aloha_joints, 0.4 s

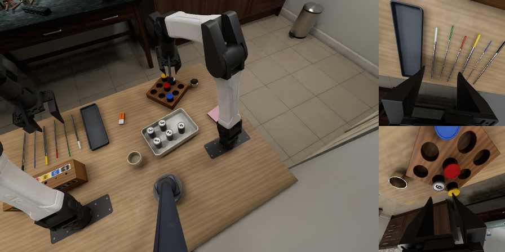R joints 12 19 89 53 98 24, 454 -224 94, 36 -8 -93, 23 97 1, 45. L joints 1 22 81 75 89 1, 397 293 110, 5 -1 -100, 0 100 -1, 75. Camera -102 -31 627, 43 -23 -87, -47 -88 0
[0.013, 0.378, 1.410, 1.307, 1.561, 0.016, 1.00, 0.210, 0.329, 1.546, 0.924, 1.719, 0.413, 0.61]

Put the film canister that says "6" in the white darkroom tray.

[0.013, 0.378, 1.410, 1.307, 1.561, 0.016, 1.00, 0.210, 0.335, 1.675, 0.795, 1.718, 0.409, 0.48]
